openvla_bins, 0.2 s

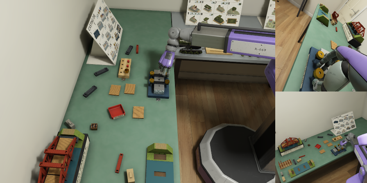R 173 -106 1297, -3 65 76, -38 69 -61, 30, tips 15 25 122, 24 70 123, 6 70 122, -8 32 78, -18 32 70. Base. Camera 975, 2 -66 -75

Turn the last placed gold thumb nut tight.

128 128 128 129 91 85 81 128 128 128 128 128 128 128 128 128 128 128 128 128 128 128 128 128 128
